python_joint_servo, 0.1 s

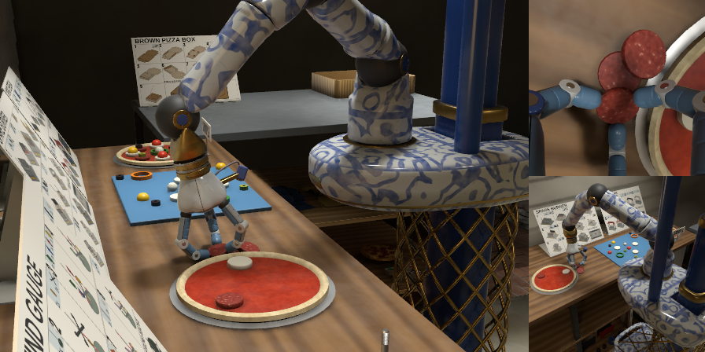R joints -37 54 -21 88 29 56 -75, 483 211 9, -24 4 -97, 21 98 -1, 35, tips 0 -24 134, 22 13 134, -22 13 134. Torso joints 522. Base. Camera 743 1281 459, -30 -91 -27, -95 31 -1
arm.servo_j([-0.639, 0.949, -0.362, 1.536, 0.513, 0.978, -1.315])
arm.gripper.move(0.035)
arm.move_thumb(0.000, -0.024, 0.134)
arm.move_index(0.022, 0.013, 0.134)
arm.move_middle(-0.022, 0.013, 0.134)
torso.move(0.522)
base.move(0.000, 0.000, 0.000)

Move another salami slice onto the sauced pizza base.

arm.servo_j([-0.639, 0.951, -0.361, 1.536, 0.513, 0.976, -1.315])
arm.gripper.move(0.020)
arm.move_thumb(0.000, -0.021, 0.131)
arm.move_index(0.018, 0.010, 0.130)
arm.move_middle(-0.019, 0.011, 0.130)
